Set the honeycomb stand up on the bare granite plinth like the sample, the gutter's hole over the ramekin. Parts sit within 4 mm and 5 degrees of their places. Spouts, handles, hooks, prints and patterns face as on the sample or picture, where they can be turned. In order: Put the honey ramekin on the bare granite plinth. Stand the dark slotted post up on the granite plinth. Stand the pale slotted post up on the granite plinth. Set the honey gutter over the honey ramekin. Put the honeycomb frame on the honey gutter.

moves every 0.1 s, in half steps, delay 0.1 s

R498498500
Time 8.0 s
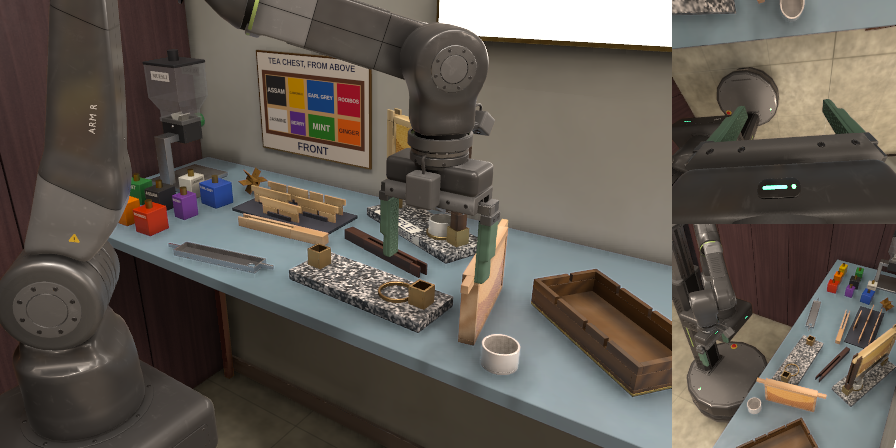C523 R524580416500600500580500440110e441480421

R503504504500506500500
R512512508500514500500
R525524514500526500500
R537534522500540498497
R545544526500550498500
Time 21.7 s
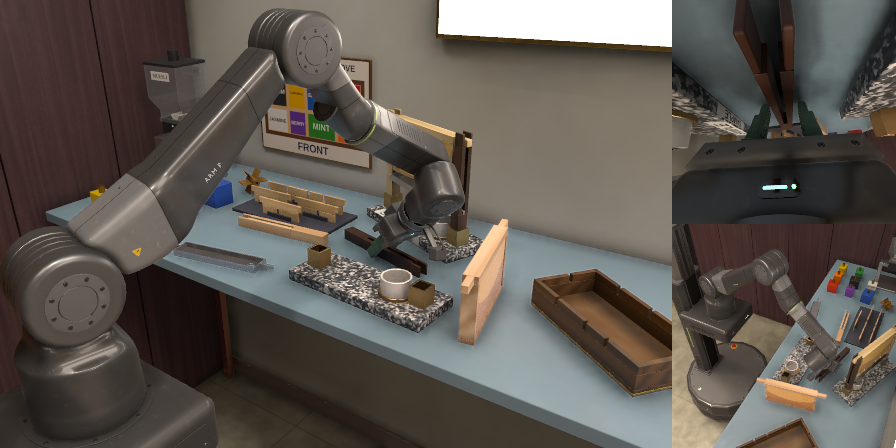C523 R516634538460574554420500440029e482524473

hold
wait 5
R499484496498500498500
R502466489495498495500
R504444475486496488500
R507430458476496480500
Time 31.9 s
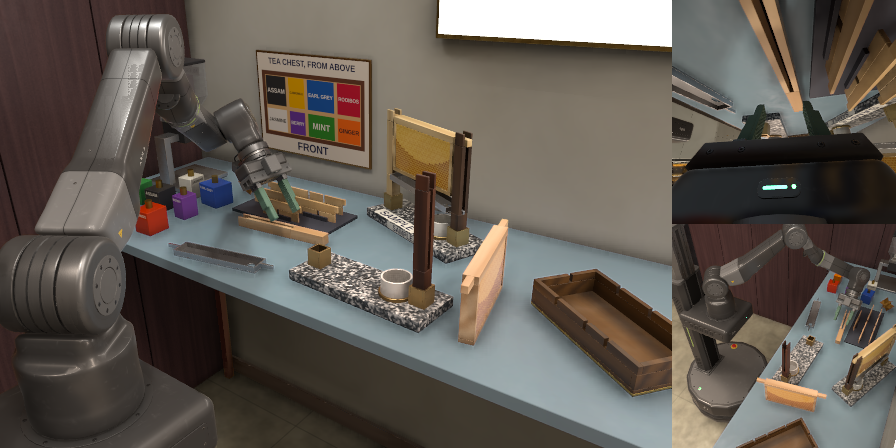C523 R466623560547579460564500576053e420527508

R491500518494476491500
R498500509499488496500
hold
hold
hold
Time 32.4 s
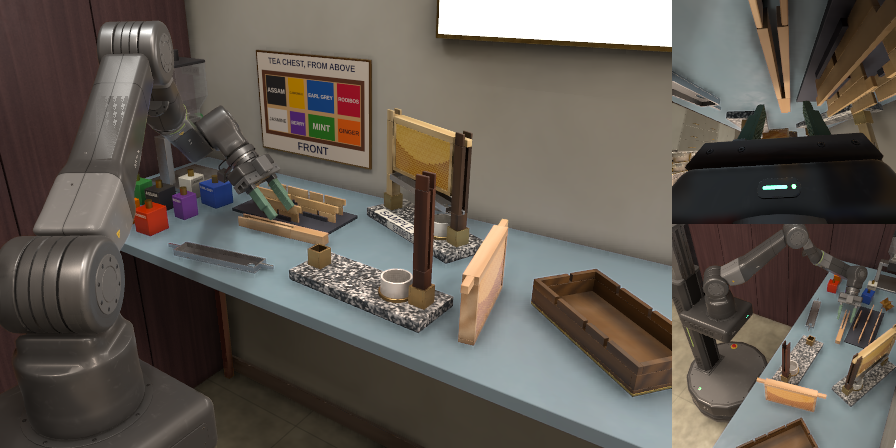C523 R465623564557574465552500585053e415530510

hold
hold
R501498496
hold
R501498496
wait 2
R502510498
R500522498
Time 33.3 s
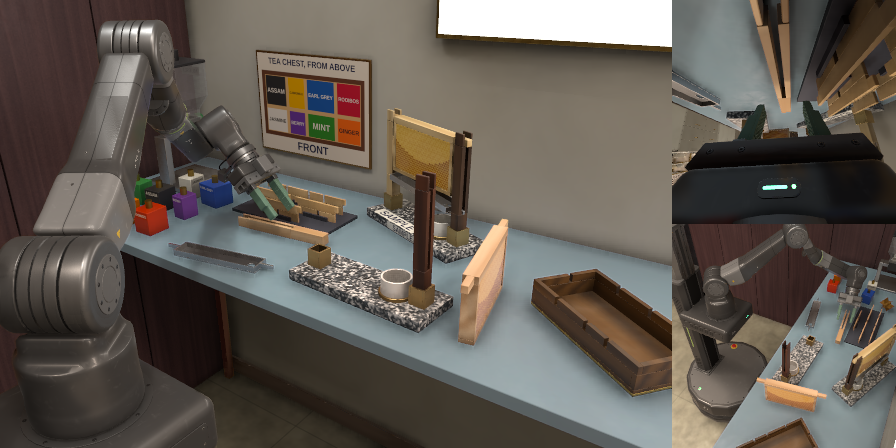C523 R465623564557574465552500585053e415529510

R500530498
R500532498
R499530496
R500522498
R500510498
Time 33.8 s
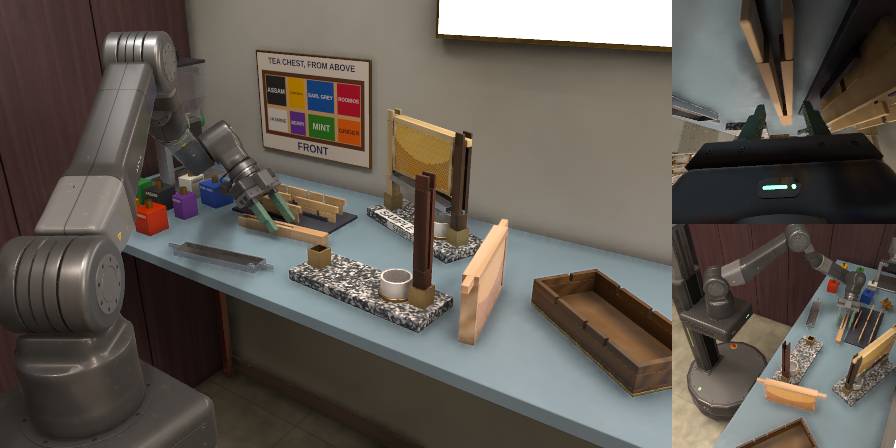C523 R465632564557574465552500585053e415534512

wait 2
R502500498500500500460
R502500498500500500460
R501500496500500500460
hold
R502498498500500500463
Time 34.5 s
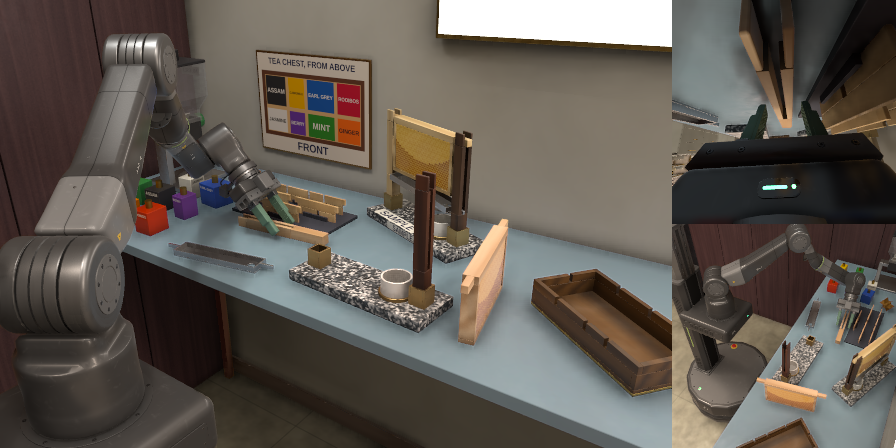C523 R465633564557574465552500585037e415535513

hold
hold
hold
R499482494503506504500
R500466488503514508500
R500454480508530511500
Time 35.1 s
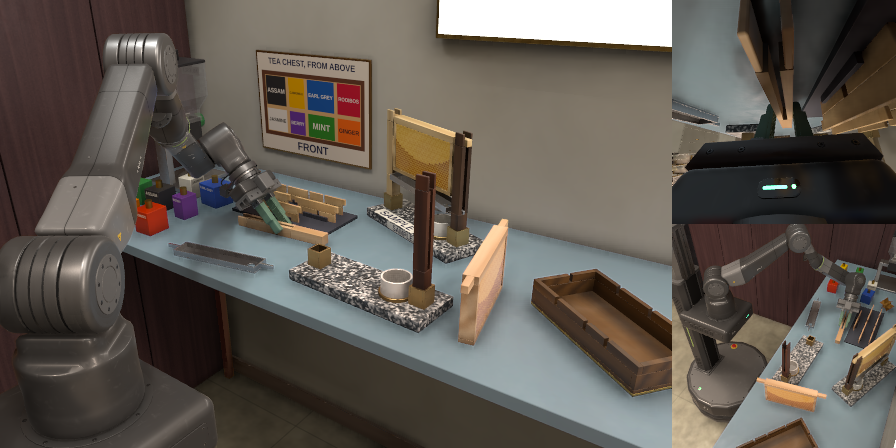C523 R465632564556575465554500584023e416534512

R501448471513544516500
R502450469517552517500
R502456469519556517500
R501464471521556514500
R503468473523556512500
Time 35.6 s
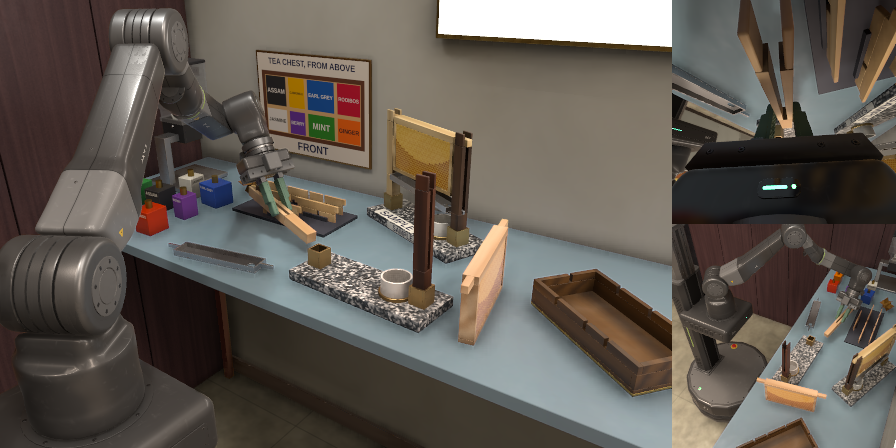C523 R465620557529586458583500556023e423524505

R504472475524556510500
R506472475526558507500
R506472477525558504500
R508474478525556502500
R511476480526556499500
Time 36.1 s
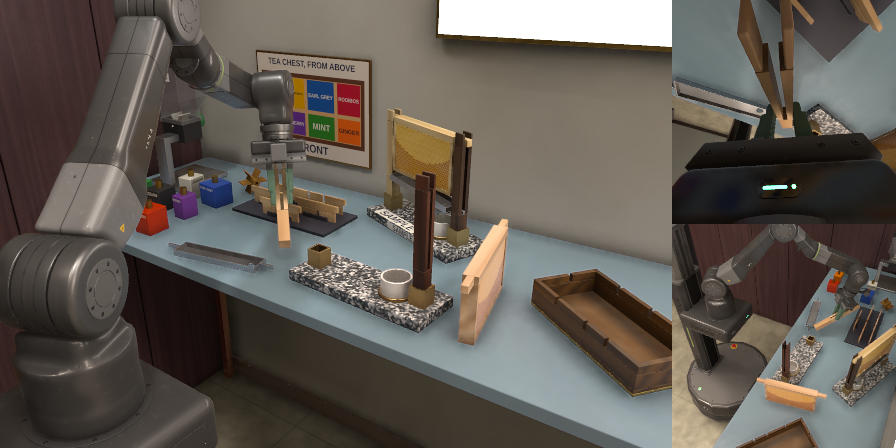C523 R466612551502596472600500505023e431511494

R513474479526556495500
R513472479523556492500
R513472479523558490500
R515472481522556488500
R518472478520556486500
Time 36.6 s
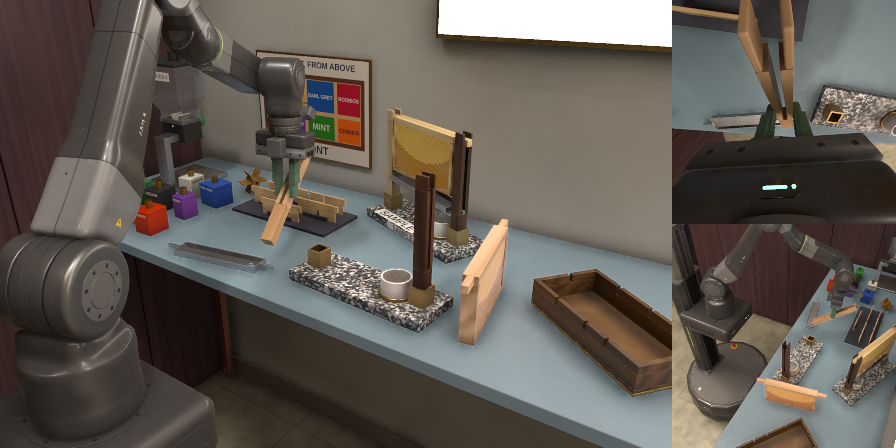C523 R469606545498600496588500452023e432498479

R518472478518556485500
R520472476517558483500
R520472474514558479500
R521470472512556477500
R521472470510556476500
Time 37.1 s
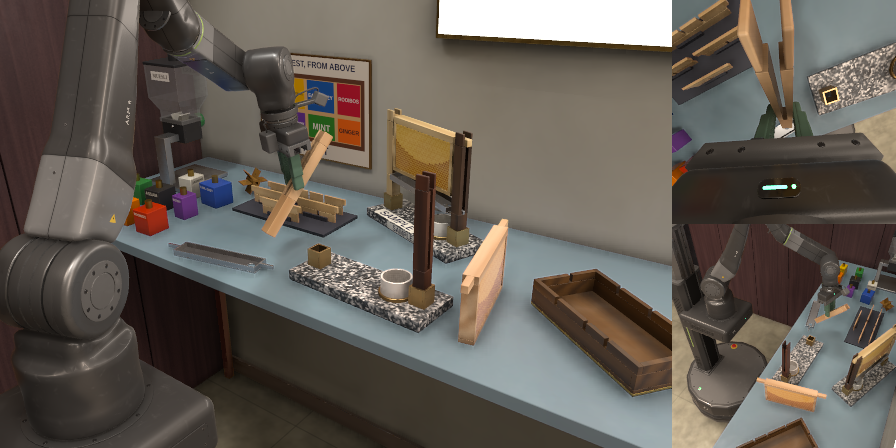C523 R475598539516598509550500414023e428490467

R521474468507556474500
R520474466505556473500
R520478464503558471500
R519482462501556469500
R519488462497556470500
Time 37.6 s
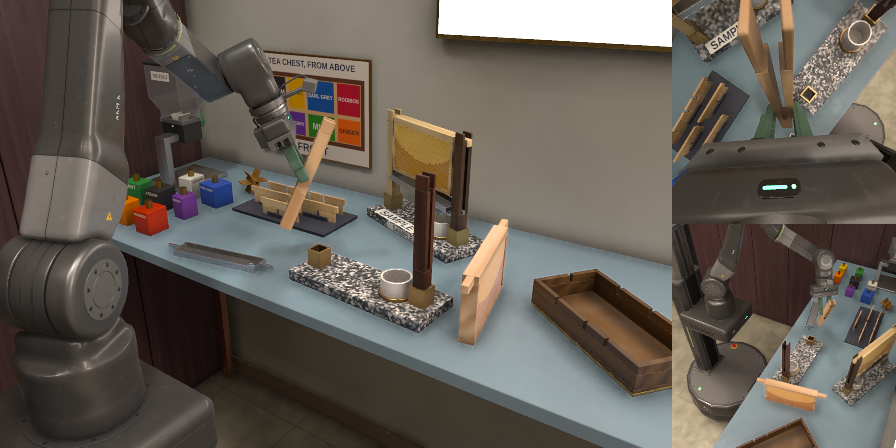C523 R480592531543590499499500400023e424487463

R517494462495556470500
R515500461491554471500
R513504461489550472500
R510508466487546476500
R507508474489534484500
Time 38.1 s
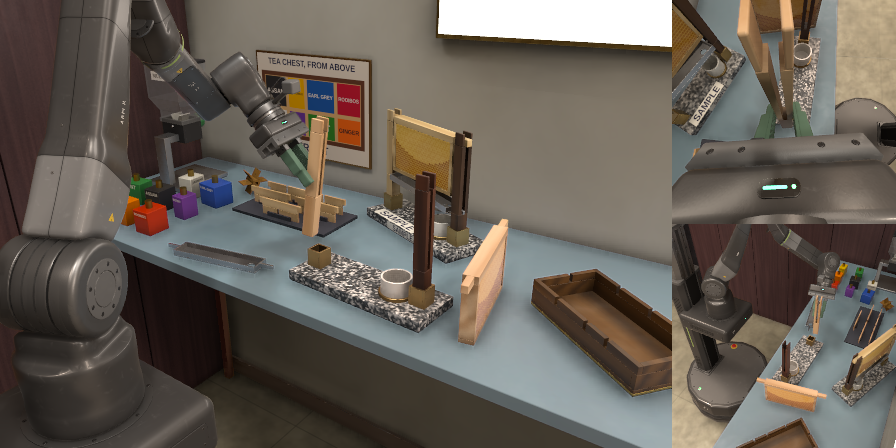C523 R485591521558575467450500413023e424492472

R505504483492522489500
R500500490
hold
R499500496500500500500
hold
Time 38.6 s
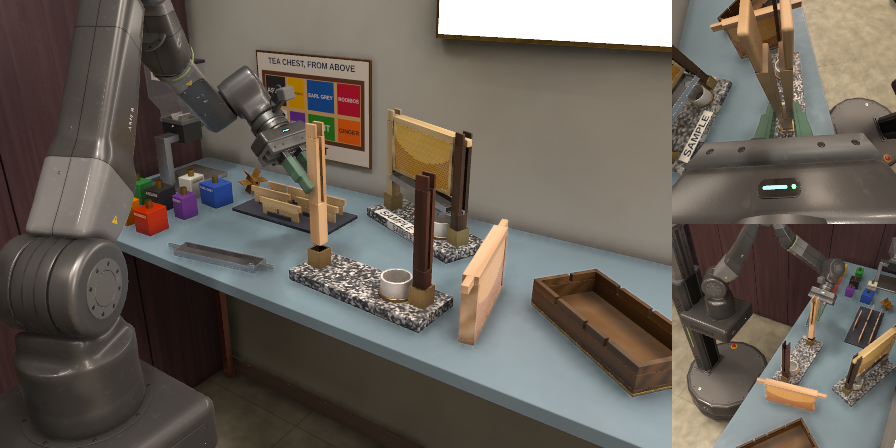C523 R486592517557567453436501424023e425497478

hold
R500502498
R500506498
R500510498
R500510498
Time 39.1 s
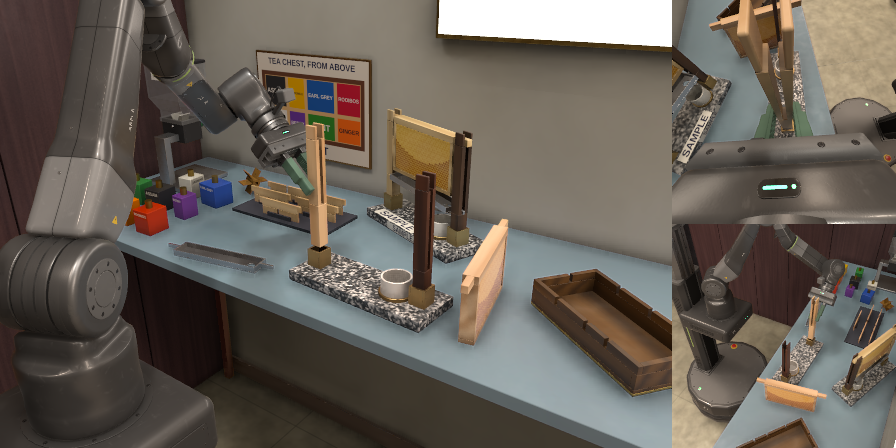C523 R486593517557567452435501424023e426497479

R500510498
R499508496
R499508496500502500500
R502510498
R502510498
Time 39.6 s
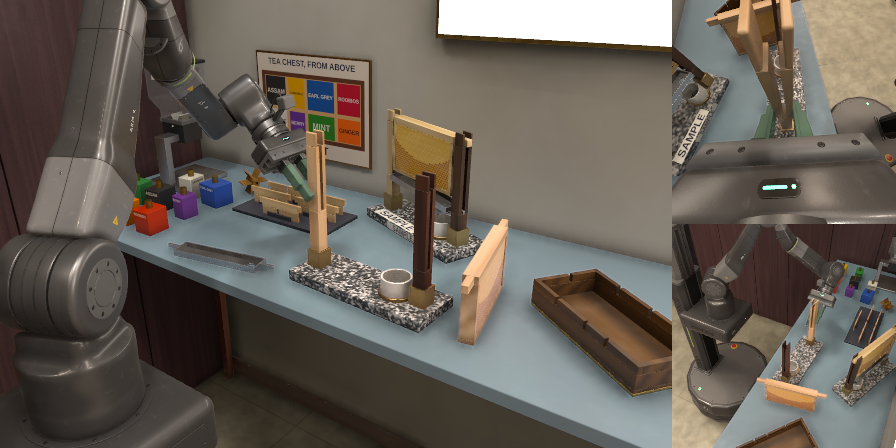C523 R486596517557567452435501424023e426498480

R500510498
R500510498
R500510498
R500508498
R502508498
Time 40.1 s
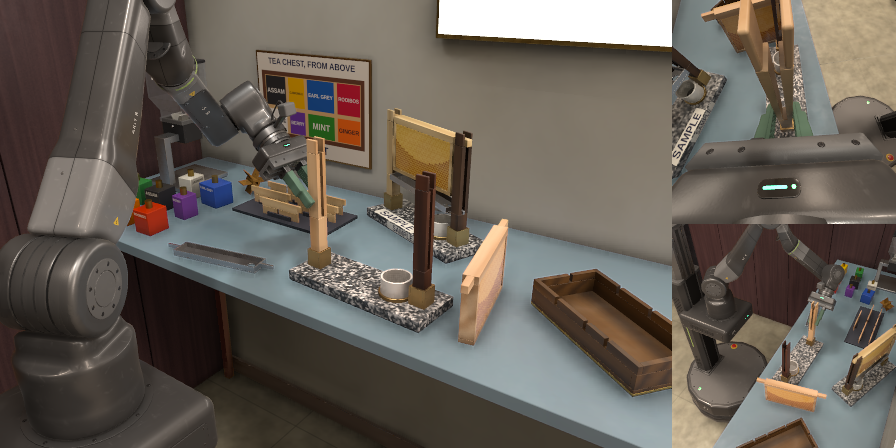C523 R486600517556567452435500424023e426500482

R502510498
R499510496
R499510496
R500508498
R502508498
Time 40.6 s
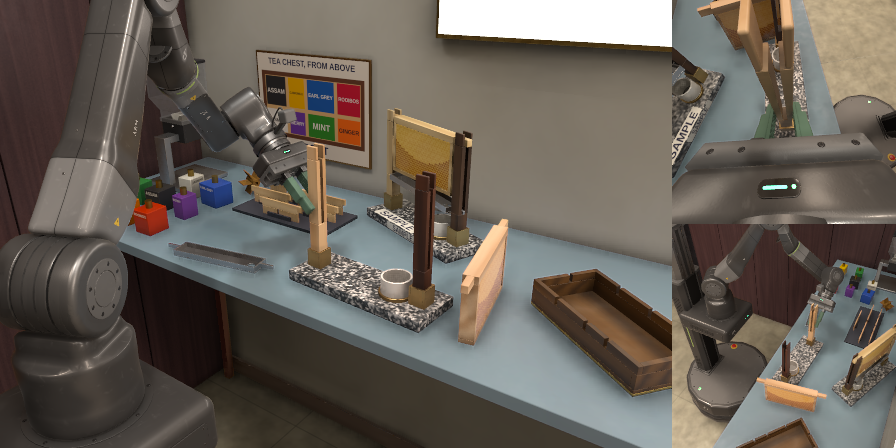C523 R486602517556567452435501424023e427501484

R502508498
hold
hold
R500498498
hold
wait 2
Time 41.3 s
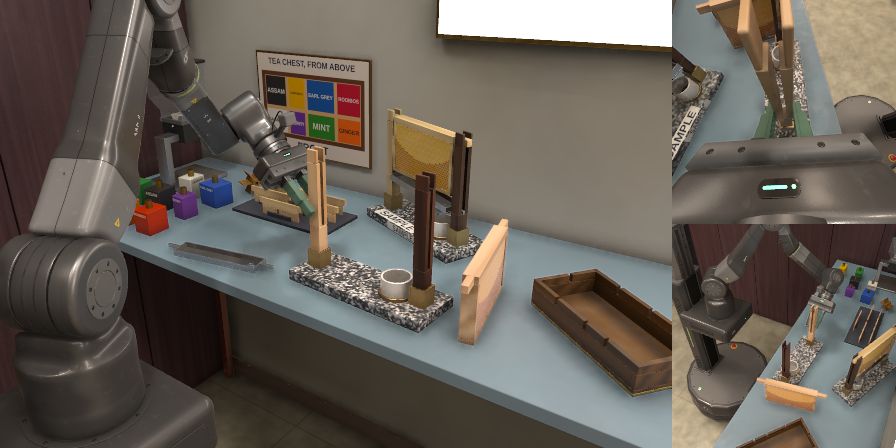C523 R486604517556567452435500424023e427502485

R502498498500500500523
hold
hold
hold
hold
hold
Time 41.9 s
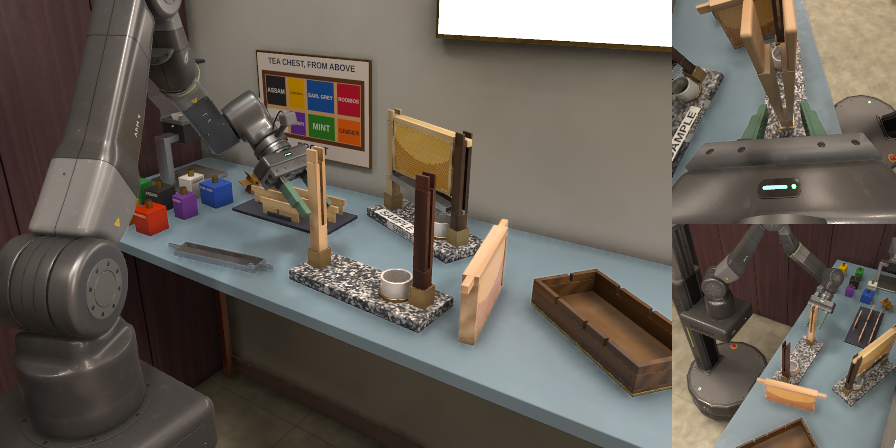C523 R486604517556567452435500424046e427502485

hold
hold
hold
hold
hold
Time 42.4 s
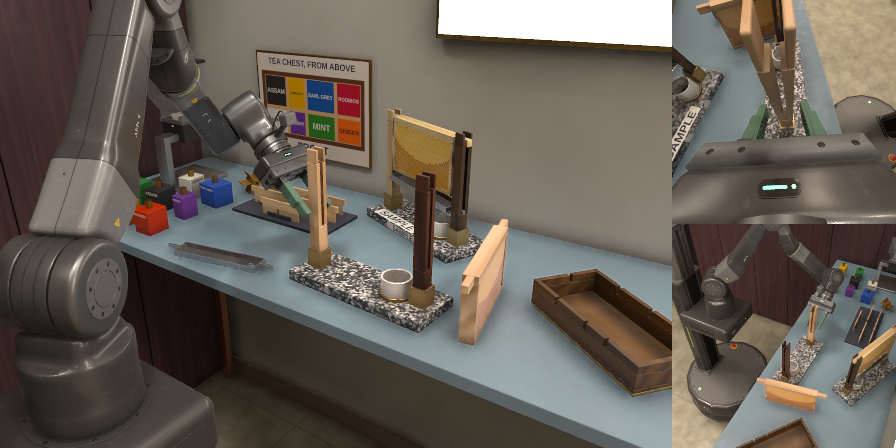C523 R486604517556567452435500424046e427502485

hold
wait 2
R489508504502498502500
R476516513505498505500
R456526526510496512500
R437532534516494519504
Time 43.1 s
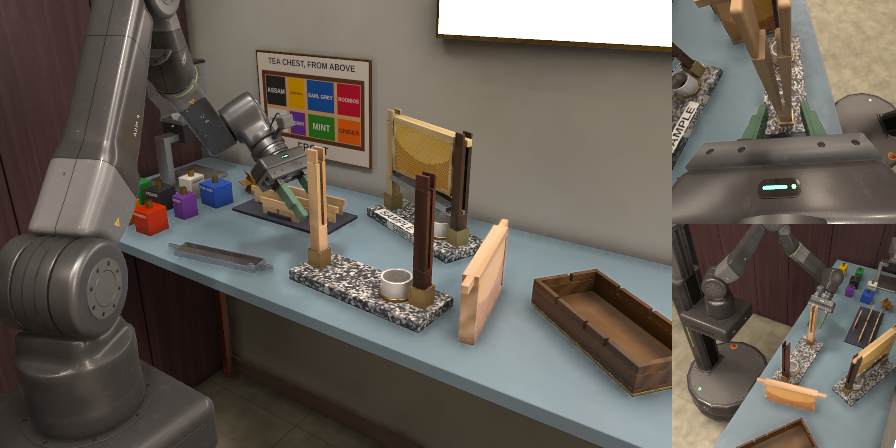C523 R484605519556569453435500424046e426502485

R421536533524490530500
R412540528530486541518
R409538525533486547500
R409536525531486547518
R406536521529486550500
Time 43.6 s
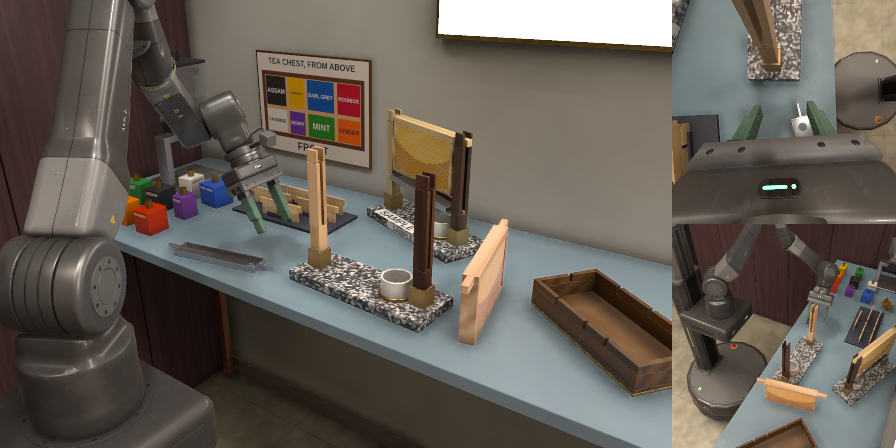C523 R462616528535591476444500417064e420498481

R404536520529486550500
R409532517527488546500
R419526515522490541500
R441518511516492532500
R462512505510494521500
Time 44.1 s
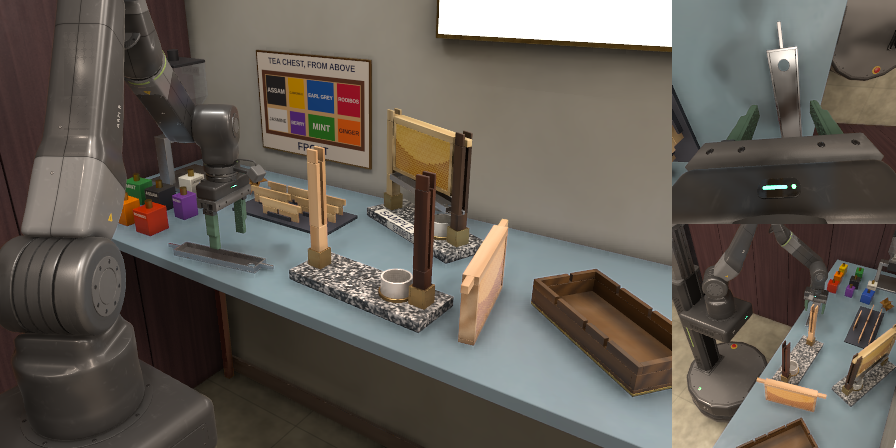C523 R438625534496600502454500411074e418495477

R482504501
R494500499501500504500
R500498498500500502500
hold
R500500498
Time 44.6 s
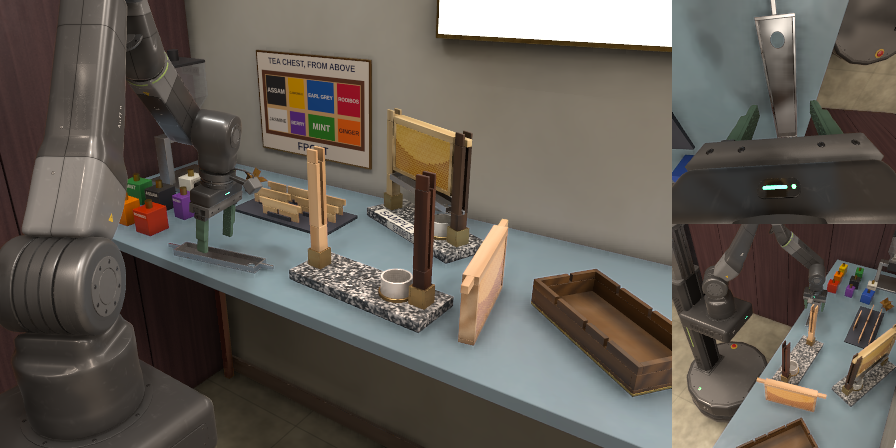C523 R433627535486599506456500410074e419496478

R500508498
R500518498
R500526498
R500532498
R500528498
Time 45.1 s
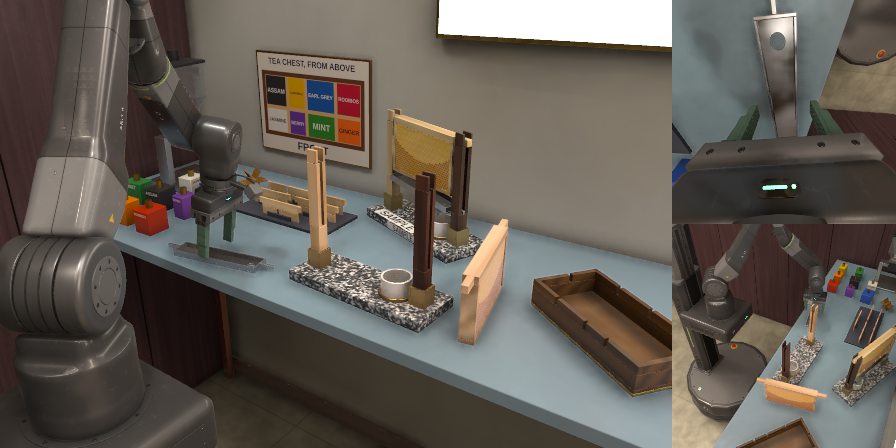C523 R433631535486599506456500410074e419498481

R502520498
hold
hold
R499498496
hold
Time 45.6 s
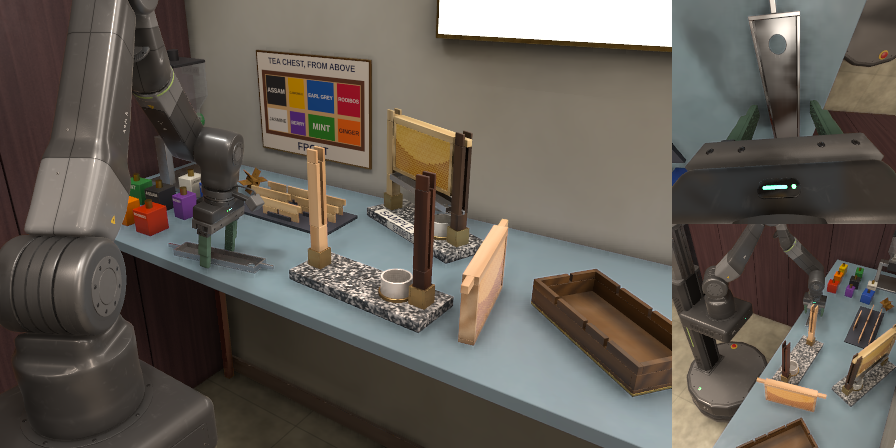C523 R433635535486599506456500410074e420500484

R500498498502500500460
R500498498502500500460
R500498498500500500460
hold
R500500498500500500460
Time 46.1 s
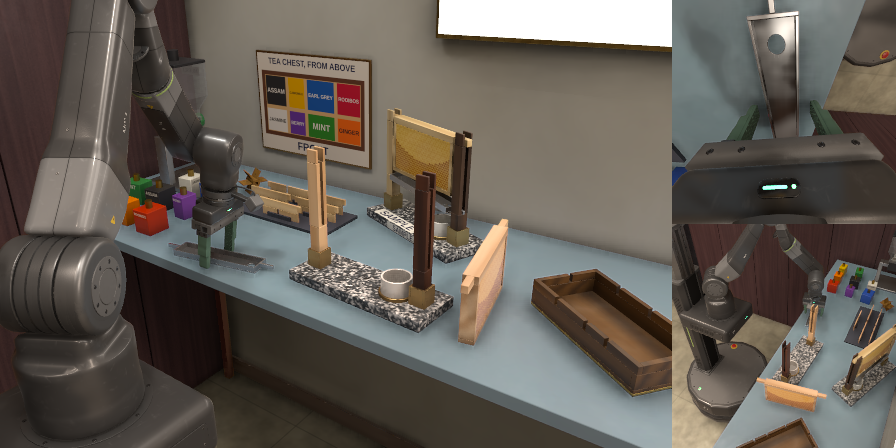C523 R433635535486599507456500410071e420500484

R500500498500500500460
R500500498500500500490
R500500498500500500490
R500500498500500500490
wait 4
R503484495
R508466490
R518442478500502502500
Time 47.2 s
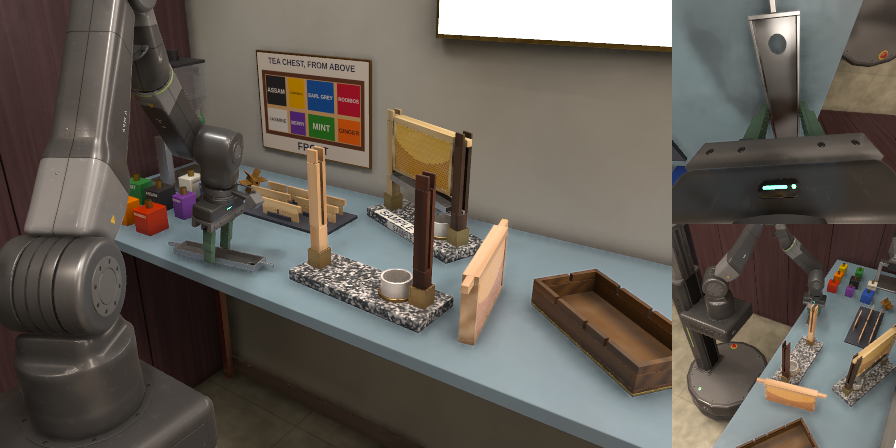C523 R433633535486599507456500410043e420499483

R530424466500504502500
R542414454500504502500
R549412446500506500500
R554416441500506500500
R556418439500506500500
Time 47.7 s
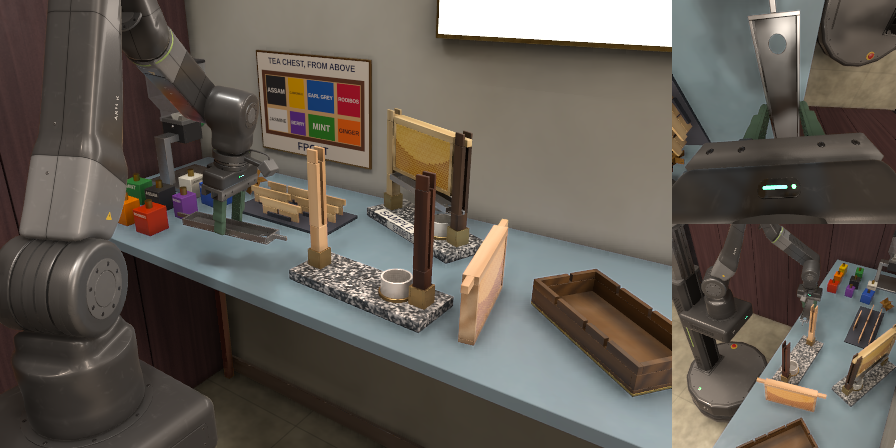C523 R443612524485599508452500412043e422488465

R560420438500506500500
R565422441500506500500
R570422447500506500500
R574424450500508500500
R577426453500508500500
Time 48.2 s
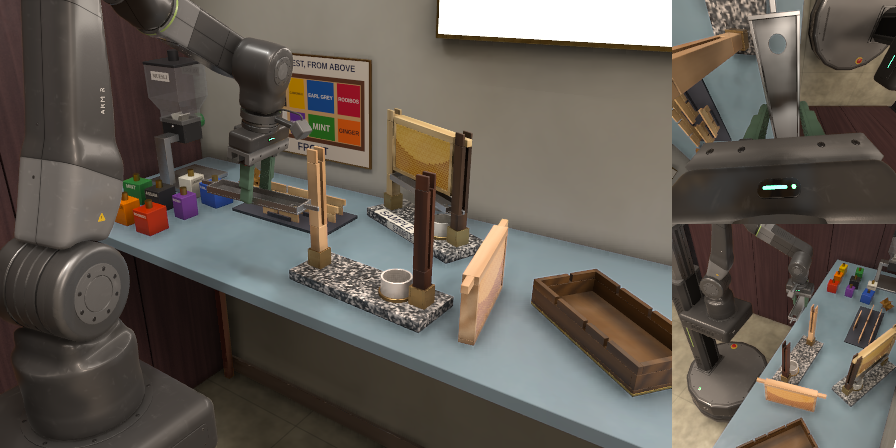C523 R461591508485598510447500415043e424480443

R580426459500506502500
R585428464500506502500
R590434469498508500500
R596448478498508500500
R599462488500508498500
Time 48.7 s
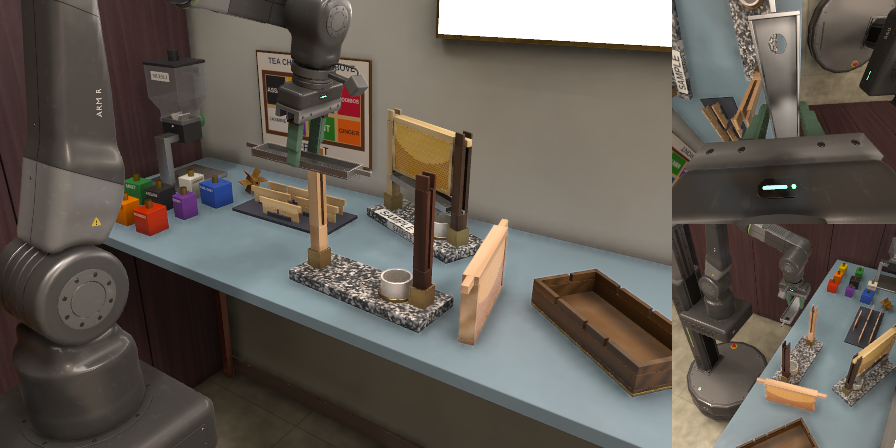C523 R484571498485598511441500419043e426479435

R595484499499510496500
R585500509497510496500
R563508511497506496500
R538508507497504496500
R515504503
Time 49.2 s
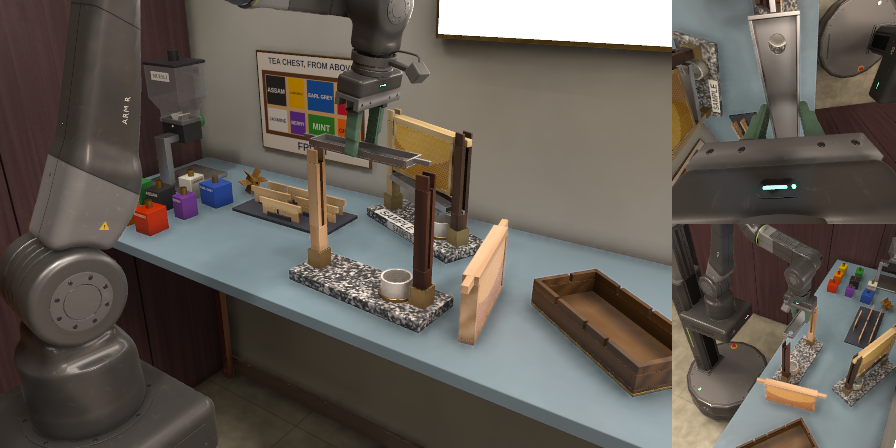C523 R506569498487599510436500423043e439483443

hold
R498498498
R498498498
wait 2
R496498499
R494498501
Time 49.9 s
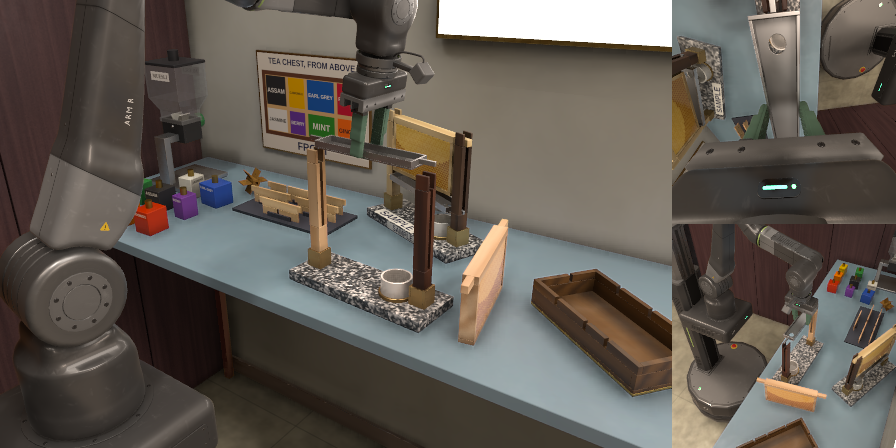C523 R508570499488599510435500424043e441484444

hold
hold
hold
R498514498
R497528496
R498534498
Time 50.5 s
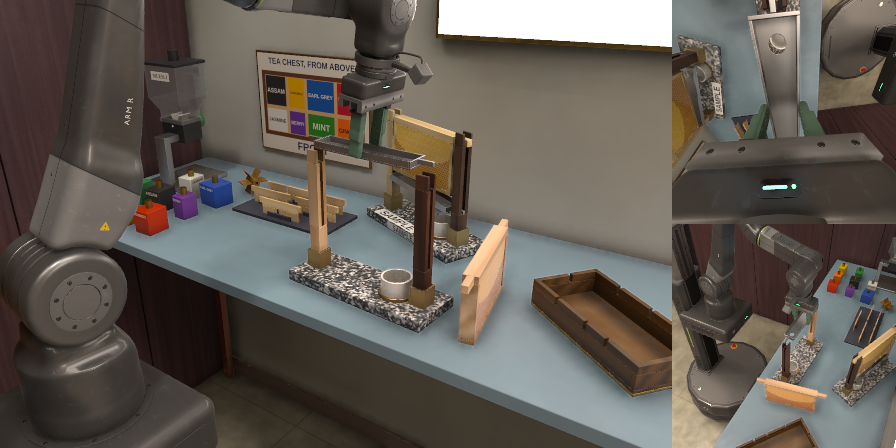C523 R507571499488599510435500424043e441484444

R500532498
R498528498
R498522498
R498518498
R498514498
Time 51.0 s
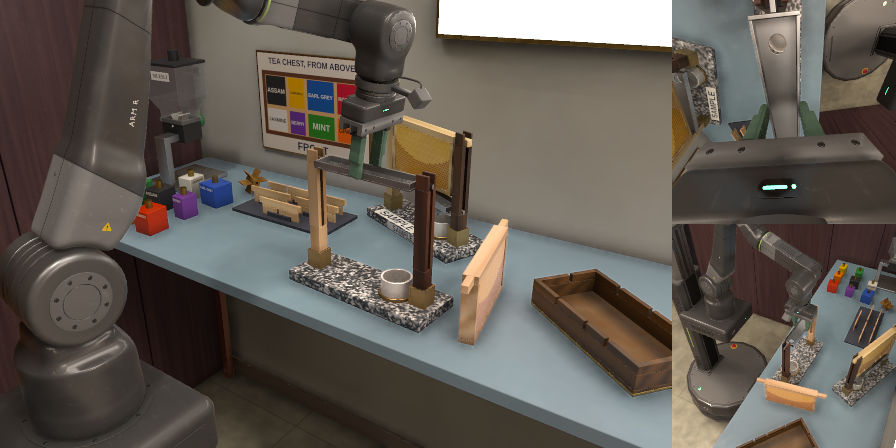C523 R507580499488599510435500424043e443485446

R498506498
hold
R500498498
hold
hold
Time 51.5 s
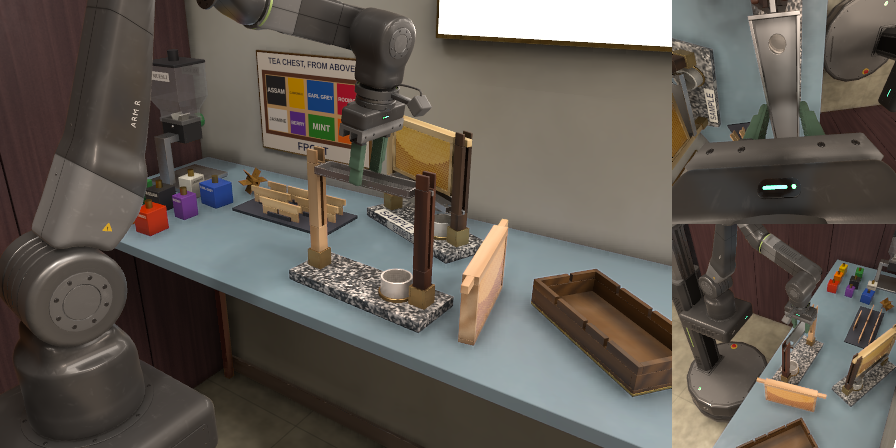C523 R507582499488599510435500424043e443485447

hold
R498512498
R498530498502500502500
R498554500503500504500
R498570498505500503500
R498578498505500503500
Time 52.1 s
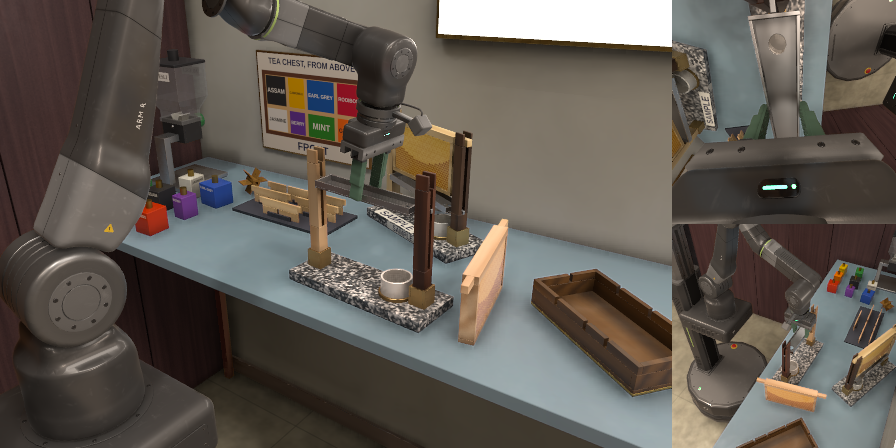C523 R507591499486598511435500424043e446487449

R498576498505500503500
R500566498503500504500
R498552498
R498536498502500502500
R498522498
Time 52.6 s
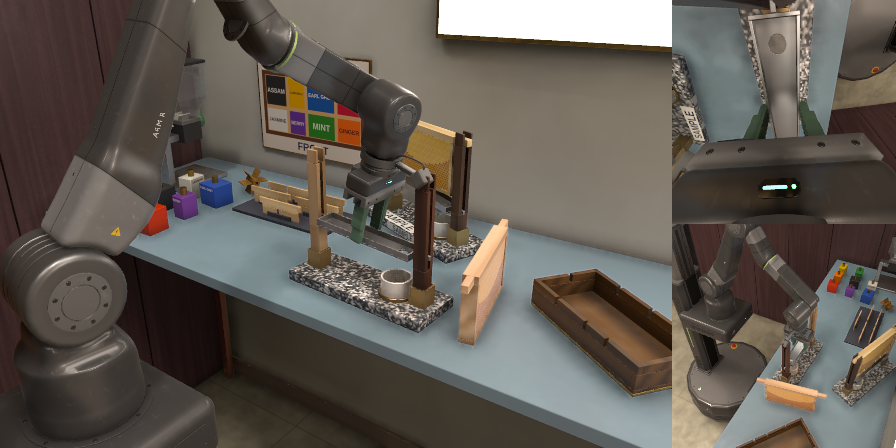C523 R507609499483598514435500424043e454492455

R498516498
R498512500
R498506500
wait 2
R498498500
hold
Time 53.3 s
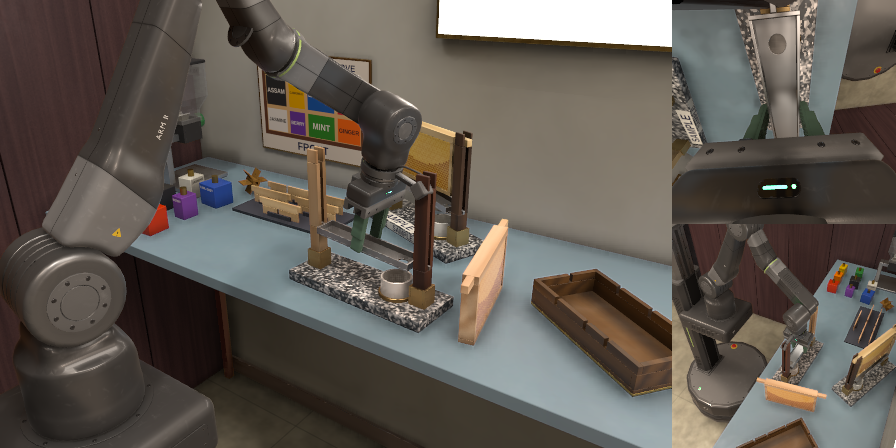C523 R507612499483597515435500424043e456494456

hold
hold
R498500498500500500522
hold
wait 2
R500498498
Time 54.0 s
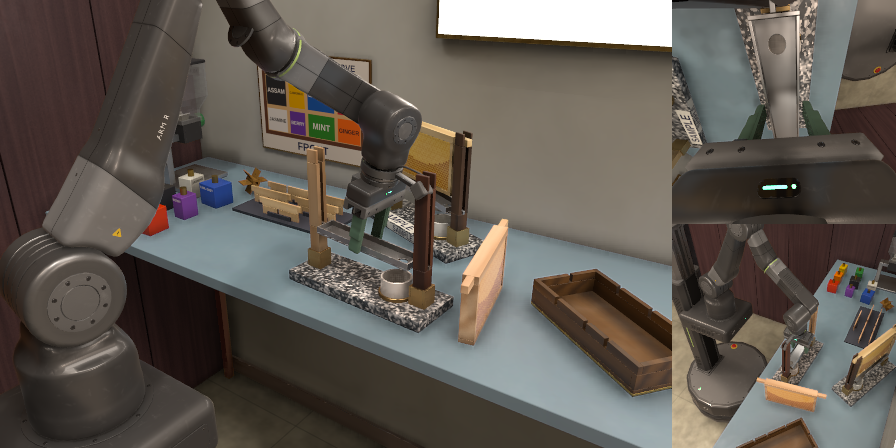C523 R507612499483597515435500424063e456494456

hold
hold
hold
R502484498500504498500
R508466499498510498500
R523440502497520496500
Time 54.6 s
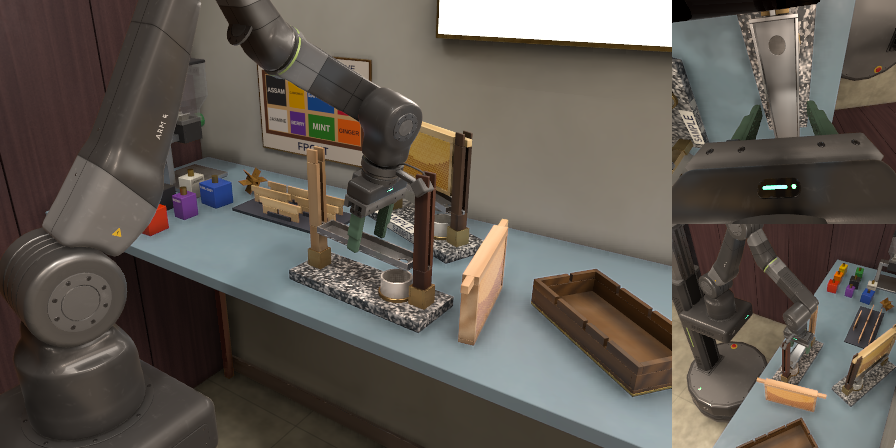C523 R508610499484598515434500425065e455493456

R540420507495532495500
R563414511493546493500
R583422509493558495495
R599440494495562497500
R606458477500562500491
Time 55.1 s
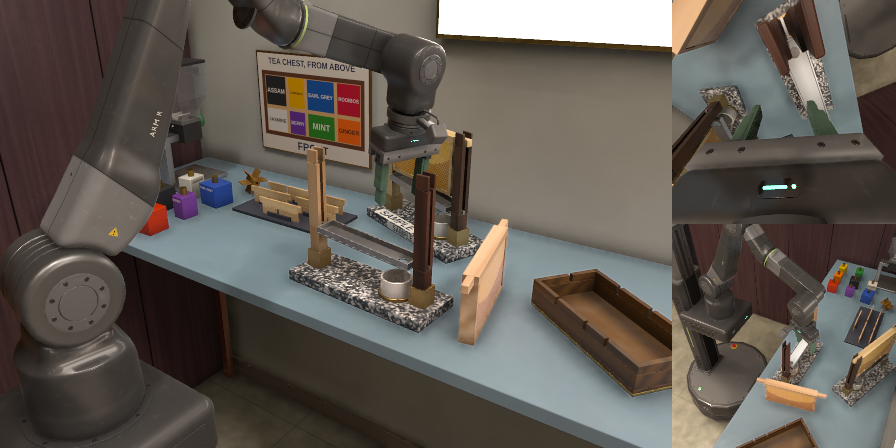C523 R524590501493599514409500458065e454491452

R606476458504562499500
R603492442506560499500
R588510439508558499500
R568528441508556499500
R542550450508550497500
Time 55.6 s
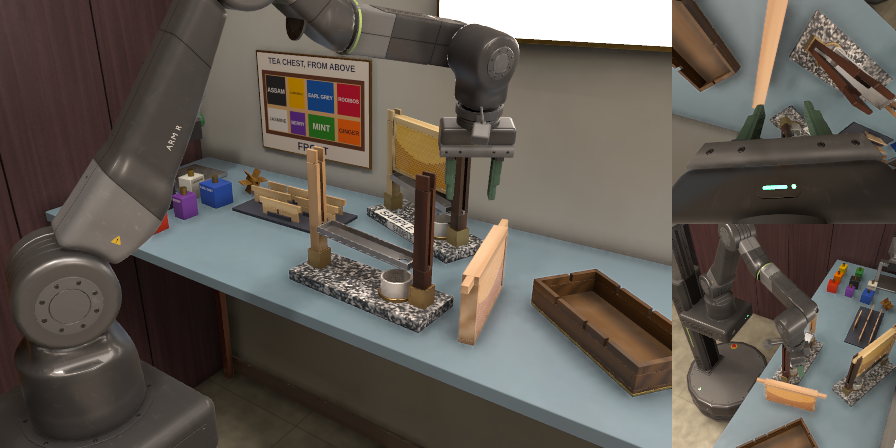C523 R552588487502598520401500514056e467497448

R521562462508544497500
R506554475508532497500
R499536486506520497500
R497518494502510498500
hold
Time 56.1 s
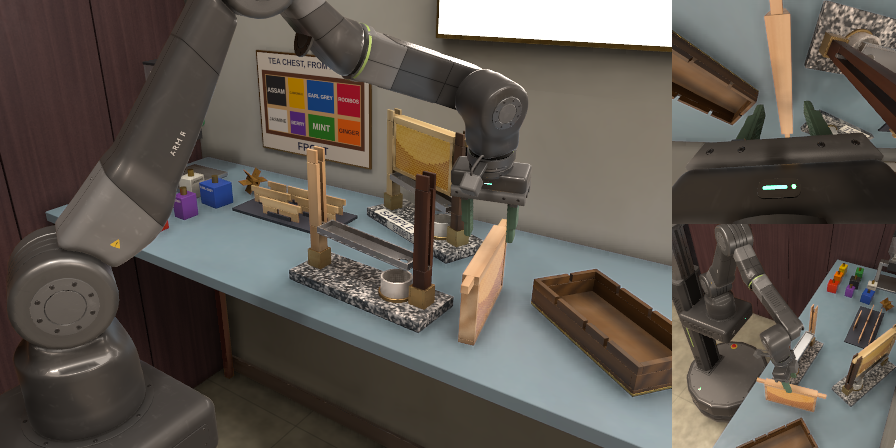C523 R556601479511597524410500544056e471498445

hold
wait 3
R496496501
hold
hold
hold
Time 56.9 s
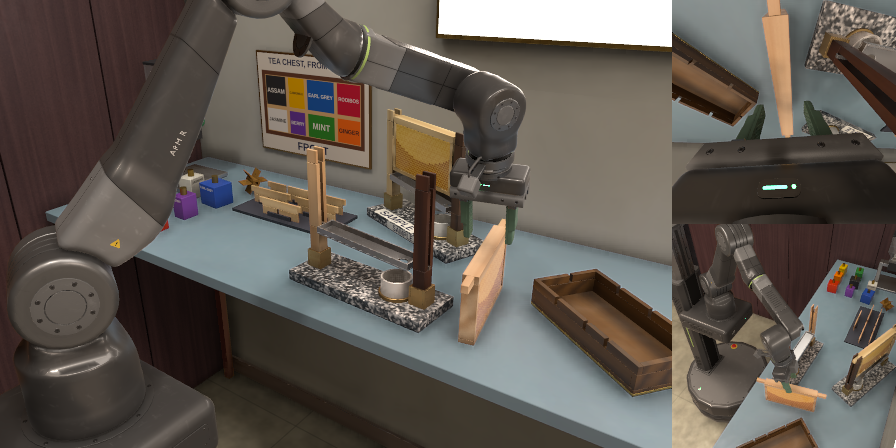C523 R556601480511597523410500544056e471498445

R498514498
R498530498
R498536498
R498532498
R498518498
hold
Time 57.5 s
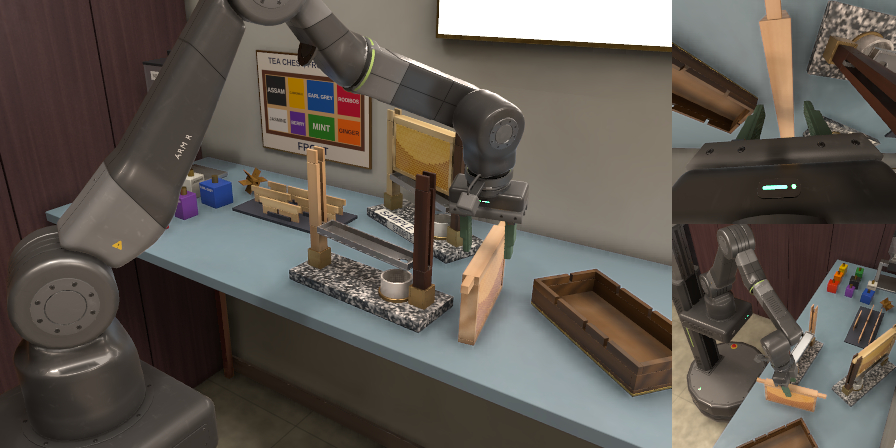C523 R556608479511597523410500544056e474501447

hold
R496498501500500500460
R498498500500500500460
R498498500500500500460
hold
R498498500500500500460
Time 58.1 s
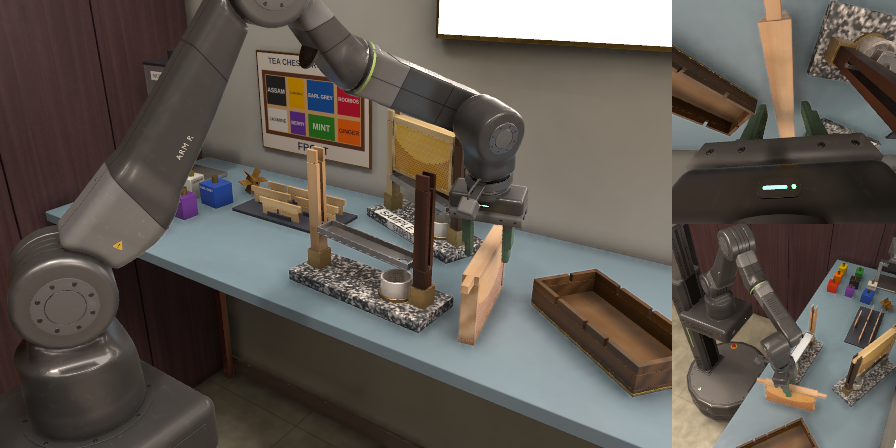C523 R556609479511597523410500544038e474501447

R498498500500500500473
hold
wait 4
R498482500500498500500
R498462502500494500500
R499430506500484498500
